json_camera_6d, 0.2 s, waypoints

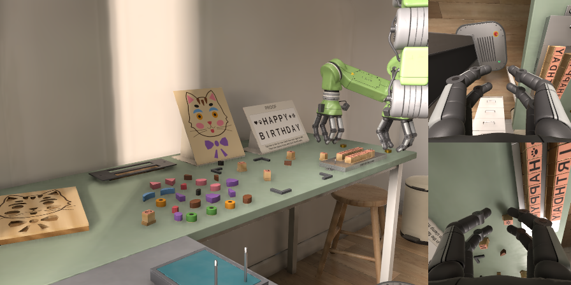R 422 -12 1584, -5 98 20, 48 19 -86, 27, tips 19 -22 146, 18 22 147, -18 21 147, -18 -22 147. L 595 12 1391, 0 97 23, -65 -18 74, 28, tips 19 22 147, 18 -22 146, -18 -21 147, -18 21 147. Base. Camera 1170, 0 -98 -22
{"right": {"position": [0.422, -0.012, 1.584], "rotation": [0.876, -0.054, 0.479, 0.480, 0.194, -0.856], "gripper": 0.027, "thumb": [0.019, -0.022, 0.146], "index": [0.018, 0.022, 0.147], "middle": [-0.018, 0.021, 0.147], "ring": [-0.018, -0.022, 0.147]}, "left": {"position": [0.595, 0.012, 1.391], "rotation": [-0.759, 0.147, -0.635, -0.651, -0.178, 0.738], "gripper": 0.028, "thumb": [0.019, 0.022, 0.147], "index": [0.018, -0.022, 0.146], "middle": [-0.018, -0.021, 0.147], "ring": [-0.018, 0.021, 0.147]}, "base": [0.000, 0.000, 0.000]}

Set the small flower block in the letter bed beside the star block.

{"right": {"position": [0.395, 0.009, 1.550], "rotation": [0.841, -0.054, 0.538, 0.538, 0.179, -0.824], "gripper": 0.027, "thumb": [0.019, -0.022, 0.146], "index": [0.018, 0.021, 0.147], "middle": [-0.018, 0.021, 0.147], "ring": [-0.018, -0.021, 0.147]}, "left": {"position": [0.596, 0.020, 1.362], "rotation": [-0.759, 0.144, -0.635, -0.651, -0.164, 0.741], "gripper": 0.028, "thumb": [0.019, 0.022, 0.147], "index": [0.018, -0.022, 0.147], "middle": [-0.018, -0.021, 0.147], "ring": [-0.018, 0.022, 0.147]}, "base": [0.000, 0.000, 0.000]}
